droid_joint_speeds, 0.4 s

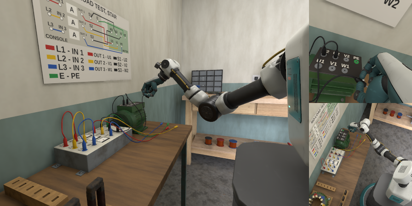R joints 58 27 85 33 -89 14, 663 -375 190, 18 26 -95, 98 -17 14, 0, tips 17 36 106, 18 58 108, 7 45 62, -10 43 55, -22 42 50. Torso joints 246. Base. Camera 176 367 306, 50 -85 -17, -86 -51 -2

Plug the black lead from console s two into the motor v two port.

[0.15, -0.09, -0.31, 0.14, 0.27, 0.47, 1.00, 0.000, 0.000, 0.000, 0.000, 0.000, 0.000, 0.000, 0.000, 0.000, 0.000, 0.000, 0.000, 0.000, 0.000, 0.000, 0.000, 0.000, 0.000, 0.000]
